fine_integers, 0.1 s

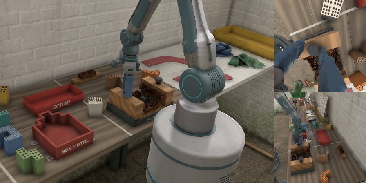R 404 18 131, -1 1 -100, 83 -56 -1, 48. Base. Camera -560 900 843, 62 -62 -48, -66 -75 11
40372,1783,13068,-27639,-14722,85,4759,0,0,0

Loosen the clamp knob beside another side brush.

40052,1553,13068,-29074,-11834,0,2459,-1,-6,-5
